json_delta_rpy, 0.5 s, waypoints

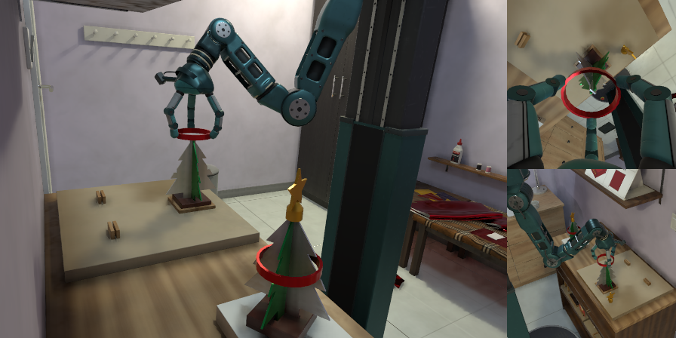R 413 -139 224, 1 1 -100, -97 -22 -1, 87, tips 0 -53 152, 43 25 152, -45 26 152. Base. Camera 760 683 402, -52 -80 -29, -85 53 7

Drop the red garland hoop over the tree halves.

{"arm": {"position": {"x": -1.2, "y": -1.1, "z": -48.8}, "rotation": {"roll": -0.1, "pitch": 0.0, "yaw": -0.7}, "grip": 0.49, "thumb": {"thumb_x": 0.0, "thumb_y": 11.5, "thumb_z": -1.4}, "index": {"index_x": -21.3, "index_y": -12.5, "index_z": -4.7}, "middle": {"middle_x": 21.4, "middle_y": -12.6, "middle_z": -4.0}}}
